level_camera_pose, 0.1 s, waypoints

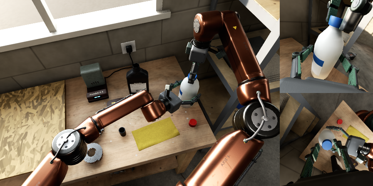R 200 669 549, 0 100 0, -37 0 -93, 58. L 199 785 548, 73 29 62, 65 0 -76, 106. Camera 904, -5 82 56, 100 7 0
R550667387500600500463500407058 L550696387573529562565500424106

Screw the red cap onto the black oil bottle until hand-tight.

R550666387500600500463500407058 L549696386572530563566500425130
